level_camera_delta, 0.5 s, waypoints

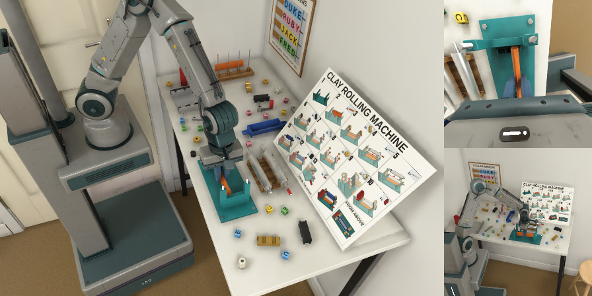R -1 748 611, 1 100 -2, -95 1 -32, 11. Camera 796, 0 72 70, 100 0 0

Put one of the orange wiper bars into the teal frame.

R496503502500500500489
